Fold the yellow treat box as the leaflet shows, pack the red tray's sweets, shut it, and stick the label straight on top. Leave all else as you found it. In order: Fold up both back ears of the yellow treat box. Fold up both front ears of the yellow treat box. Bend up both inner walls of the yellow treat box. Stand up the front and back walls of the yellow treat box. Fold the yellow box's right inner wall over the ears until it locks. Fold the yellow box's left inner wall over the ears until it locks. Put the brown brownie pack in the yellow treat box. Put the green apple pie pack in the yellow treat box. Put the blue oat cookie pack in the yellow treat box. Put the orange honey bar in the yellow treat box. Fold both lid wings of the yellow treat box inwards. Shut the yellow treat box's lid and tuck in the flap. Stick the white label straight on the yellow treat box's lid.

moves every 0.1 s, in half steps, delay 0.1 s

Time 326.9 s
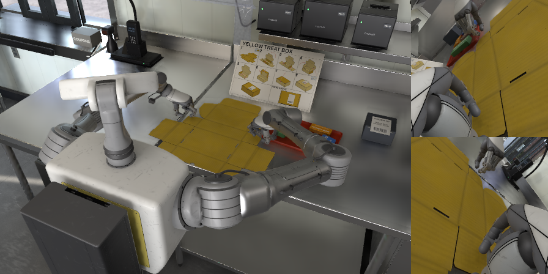C538 R560736550500597523427484567017t516527622i517574624m507547580r489543571e594671438 L480736592519597514404515522016t516472622i518427623m507453580r489457572e394692524

hold
hold
hold
R497508500 L500506497
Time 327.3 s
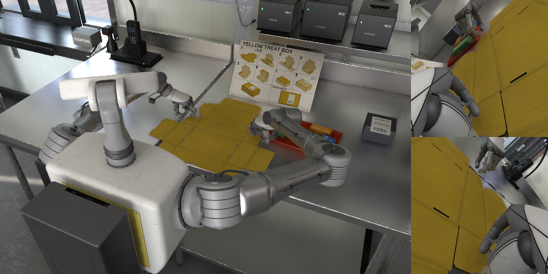C538 R560736550500597523427484567017t516527622i517574624m507547580r489543571e594671438 L481736592519597514404515522016t516472622i518427623m507453580r489457572e394692525

R496518501 L501516499
R496524501 L501524499
R496520501 L501520499
R497512500 L500512497
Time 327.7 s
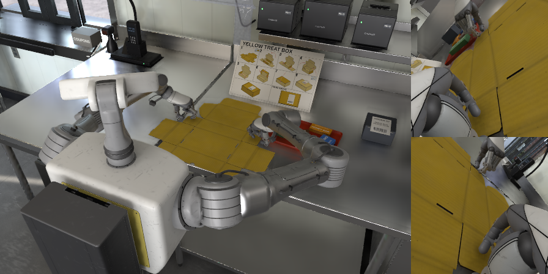C538 R560740551500597523427484567017t516527622i517574624m507547580r489543571e593674439 L481740592519597514404515522016t516472622i518427623m507453580r489457572e395693524

Rt500500501
hold
hold
R491506502 L506504495
R484506506 L512502492
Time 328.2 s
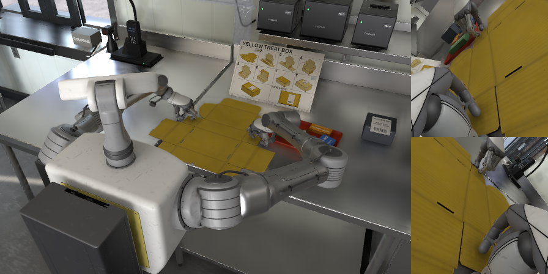C538 R560740551501597523427484567016t516528621i517574624m507547580r489543571e592674440 L481740592519597514404515522015t516472621i518427623m507453580r489457572e395693524

R478504509t500500502 L517502490
R480502508 L516500491
R487494504 L515492489499498499500t500500501
R494488500501498501500 L512484489
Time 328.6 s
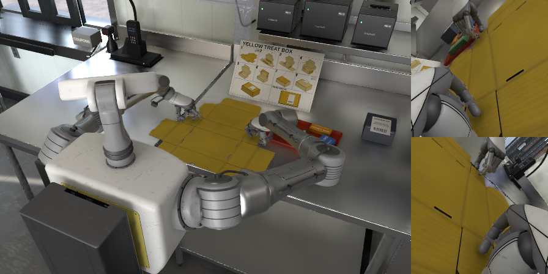C538 R557740552501597523427485567020t515524622i517574624m507547580r489543571e591674442 L483740591518597514404515522019t515476622i518427623m507453580r489457572e396694524

R499478499503496503500t501506500 L509474483499498496500t501494500
R497466497504496504500t501507499 L510466478500496494500t502492499
R492456500507496507500t502509498 L511458474499496490500t502490499
R481450503509496510500t502510498 L515452472498496486500t502489498
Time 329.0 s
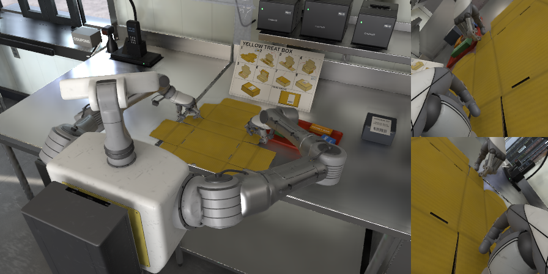C538 R557737553499597524426483565023t515522624i517574624m507547580r489543571e592673441 L485736589519597514403517520023t515479624i518427623m507453580r489457572e393694524

R470450508515496519500t502512497e499506501 L527450470495496477500t503487498
R457454515519496524500t503514497 L538454468492496470500t503485497
R445472526520496525500t503516497 L554472467492498467500t503482497
R439492531517498522500t502513498 L562494470494500473500t503486497
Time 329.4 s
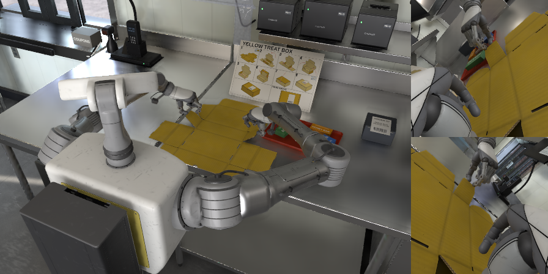C538 R553726555489594533427470561021t515523622i517574624m507547580r489543571e593673439 L489726584532594513406530516020t515477623i518427623m507453580r489457572e390695522

R436514534511500515500t501507499 L566512475495500483500t501493499
R439512528 L562512473t501498500
R445522520t500500501e469514534 L552522471t500501501
R454530515t500498501e469518531 L541532474t500503501
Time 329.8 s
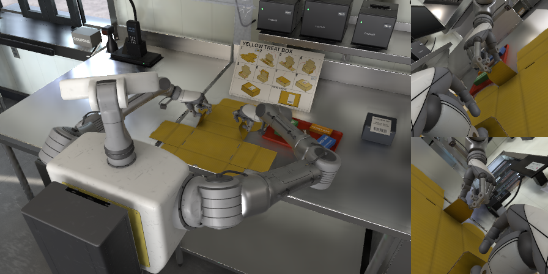C538 R540727562479590539430458558009t517535620i517574624m507547580r489543571e588679444 L502726579543590509410542515007t517464620i518427623m507453580r489457572e395701520

R468536510t499496501e472524523 L529538482t499505501
R480538505t499495501e477528516 L517540490t499505501
R489532502t499495501e481524509 L509530495t499506501
R494522500t499495501 L504522496t499505501
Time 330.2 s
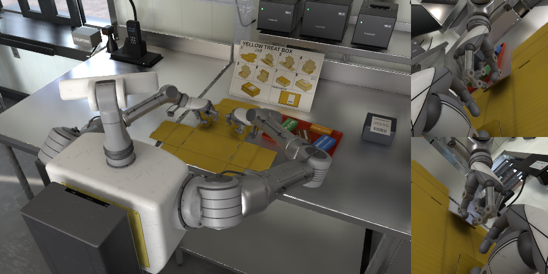C538 R533734564479589540430458558011t517533621i517574624m507547580r489543571e583683448 L509734575544589509411542515011t517468621i518427623m507453580r489457572e400705519

R497510497t499495501 L502510496t499505501
Rt499495501 Lt499504501
Lt499504501
Rt499494501 Lt499505501
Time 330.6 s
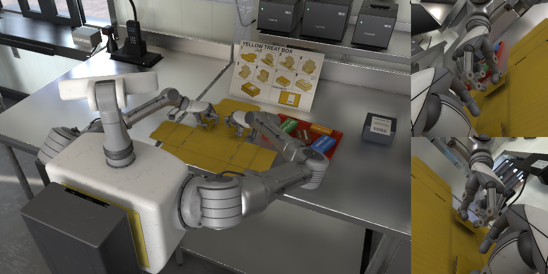C538 R533736565479589540430458558014t516530621i517574624m507547580r489543571e582684448 L509736575544589510411542515014t516471622i518427623m507453580r489457572e401706518

R502498496t499494502 L497496500
R517466490499500499500 L481466506501500501500
R535430482497500497500t499494502 L464430514501500504500t499505501e472460520
R544406471493500493500 L448408515501500510500e463442528
R545414457488498490500t500501499 L440412506501500516500t500499500
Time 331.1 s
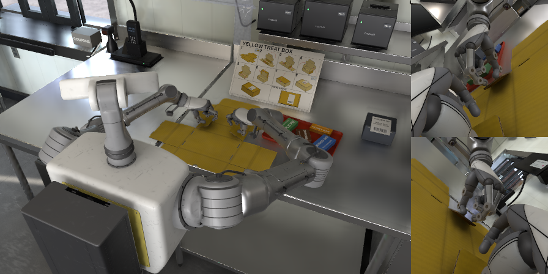C538 R536731564480590539430459558019t515525623i517574624m507547580r489543571e586680446 L506730577542590510410541515019t515475622i518427623m507453580r489457572e398703520

R543438437484498488500t501503499 L427438491499502520500t501497500
R538468417481496488500e539446457 L415468475496504522500
R520494403481494491500e538460447 L414494453493506520500
R505508398483492494500t500501500e532478449 L421510437492508515500
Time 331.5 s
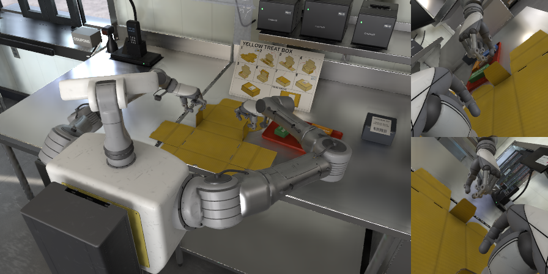C538 R545718551487595530426471561018t516526622i517574624m507547580r489543571e595667439 L491718576531595510406529516017t516474623i518427623m507453580r489457572e386693523

R492522396485492498500t500501500e528494448 L429522424492508512500
R485528397487490501500e525500447 L433528420492510510500
R479532397489490502500e522498450 L437530419491510508500
R478532398490490501500 L437532419491510508500
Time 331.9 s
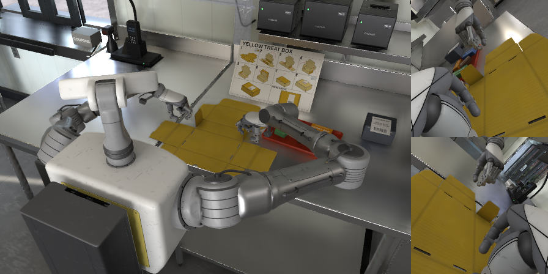C538 R545721531489597520422479559017t516527622i517574624m507547580r489543571e601663426 L476721562522597505404521520017t516473623i518427623m507453580r489457572e371693518

R479530400489490499500 L439530418493510507500
R481534401489490499500 L440534419493510507500
R484550414490490501500 L448550431493510507500
R488562433493492501500 L457562447494508505500
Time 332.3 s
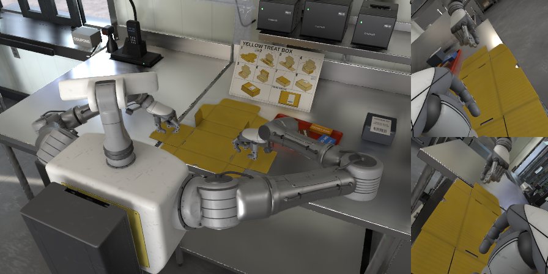C538 R541728511488598512418483555017t516527622i517574624m507547580r489543571e606662415 L463727546518598499405517525017t516473623i518427623m507453580r489457572e358694510

R492546461 L476548471
R497520484
R499502496499500501500 L500502497
hold
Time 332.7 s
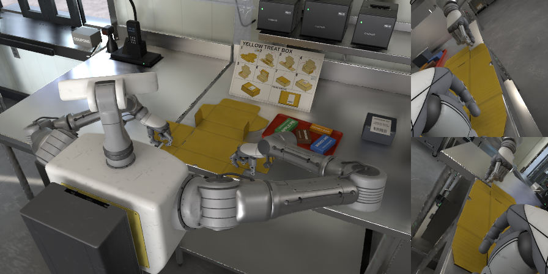C538 R539737501487599509417484553017t516527622i517574624m507547580r489543571e606666411 L458736539515599496405516528017t516473623i518427623m507453580r489457572e353696505

R499498499
hold
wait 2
R499496499
hold
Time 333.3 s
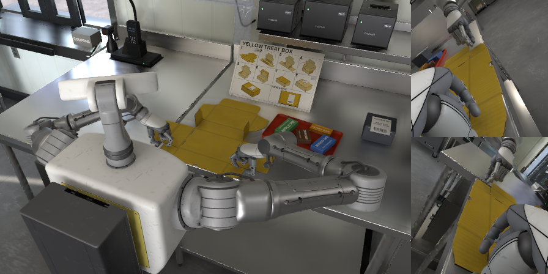C538 R539737501487599508417484553017t516527622i517574624m507547580r489543571e606666411 L458736539515599496405516528017t516473623i518427623m507453580r489457572e353696505

hold
hold
R494502500500502500500 L498500504500502500500
R490506504 L498506513
R490518504500502500500 L498516510500502500500
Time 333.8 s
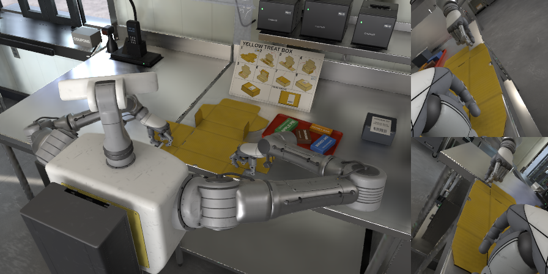C538 R539736502487599508417484554017t516527622i517574624m507547580r489543571e606666411 L458737539515599496405516528017t516473623i518427623m507453580r489457572e353696505

R494524503 L501524501
R491518502 L507518493
R486506505e493504520 L515506489
R481502506 L517502490
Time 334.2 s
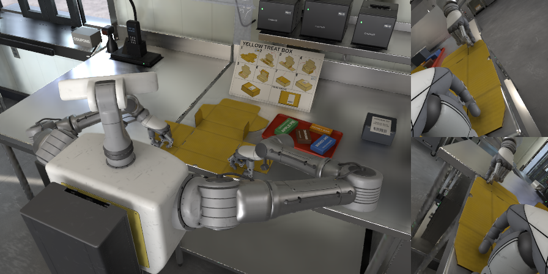C538 R537740503487599508418484554016t516528622i517574624m507547580r489543571e605669413 L458740541515599495406516529016t516473622i518427623m507453580r489457572e354698506

R483500505 L516500491
R487492504 L512492492t500499500
R491484502 L509484495t501496500
R493474501503500503500t501506500 L507474496
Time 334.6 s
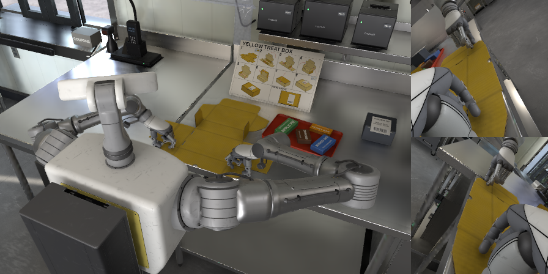C538 R535740504487599508417485554021t515523623i517574624m507547580r489543571e605668415 L461740539515599495406515529021t515478623i518427623m507453580r489457572e356699506

R492466500504500504500t501508499 L507466493499500496500t502492499
R486458502507500507500t502510499 L512458489496500490500t502490498
R480454505508500512500t502511498 L518454487495500486500t502489498
R468450510512500519500t502513497 L528452483493500477500t502487498
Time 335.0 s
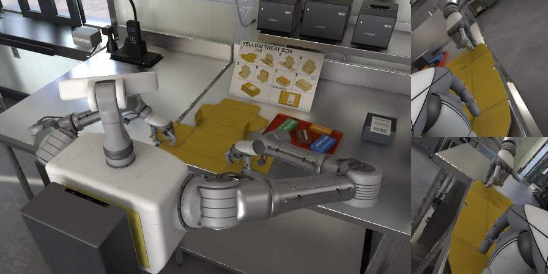C538 R534734505485598510418482554023t515521624i517574624m507547580r489543571e605666414 L462734539517598495406518529023t515479623i518427623m507453580r489457572e356697507

R458454516516500526500t503515497 L539456478490502471500t503486498
R445472523517500528500t503517497 L552474471490502468500t503484498
R436494528514500525500t503518498e485544528 L564496469491500473500t503484498
R432518529509500516500t502510500e480540543 L567518466492500483500
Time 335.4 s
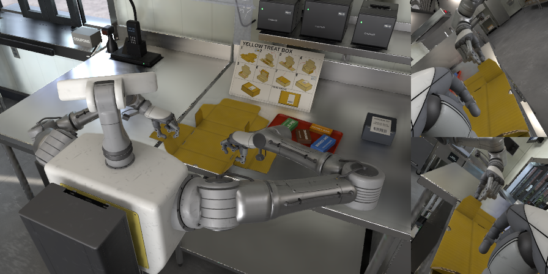C538 R527723508472594520422465552015t516529619i517574624m507547580r489543571e605667413 L469723535533594490411535529014t517470620i518427623m507453580r489457572e357699507

R436520531505500509500t500502501 L564524469t499503504
R445522523t500499501 L554526470t499504503
R454530515t499496502 L541530474t499505502
R467536508t499495502 L528536480t499506502
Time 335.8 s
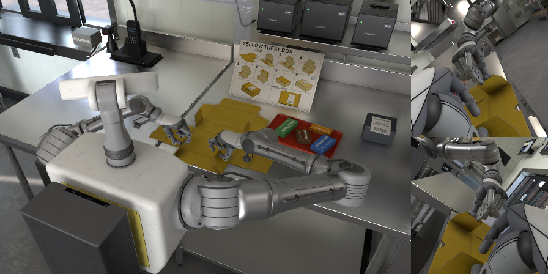C538 R514728514465591522424458550007t518537620i517574624m507547580r489543571e601674422 L482728530540591487413542527008t517464621i518427623m507453580r489457572e364707506

R480538505t499494502 L519538488t499506501
R490532504t499494501 L510532493t499506501
R496524501t499494501 L504524496t499505501
R499512499t499494501 Lt499504500
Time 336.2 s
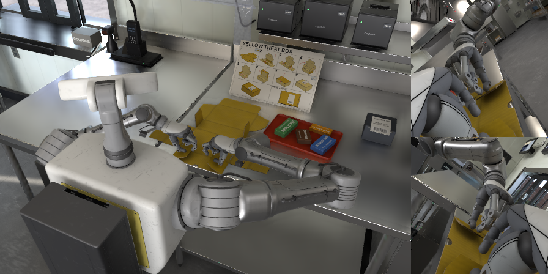C538 R509735516464591523424458550013t517532622i517574624m507547580r489543571e598681425 L486735527540591487414542527014t516470622i518427623m507453580r489457572e368711505

Lt500504500
Rt499495501
Lt499504501
R502496496t499494501 L497496500t499505501
R516464488499500499500 L483462508501498501500t499505502
